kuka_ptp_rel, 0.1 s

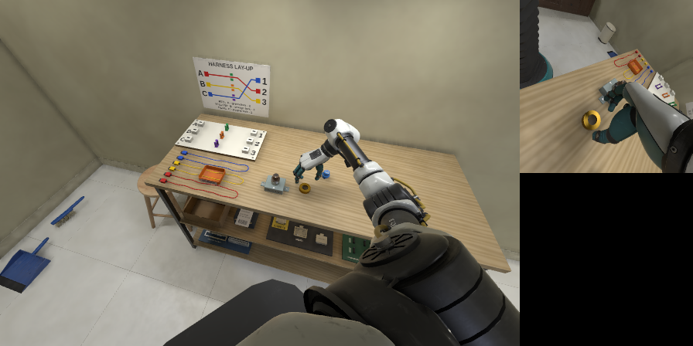R joints 20 48 67 81 -89 -82, 416 -485 73, 0 1 -100, 41 91 1, 57, tips 15 6 125, 22 89 126, 6 67 118, -10 40 66, -21 39 59. Torso joints 433. Base. Head -31 48. Camera 59 -47 713, 56 -34 -75, -52 -85 0

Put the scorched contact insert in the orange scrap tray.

GRIP(68.5)
SET_thumb({thumb_x 0.0, thumb_y -3.2, thumb_z -1.1})
SET_index({index_x -1.8, index_y 3.1, index_z -1.0})
SET_middle({middle_x 0.5, middle_y -1.7, middle_z -9.5})
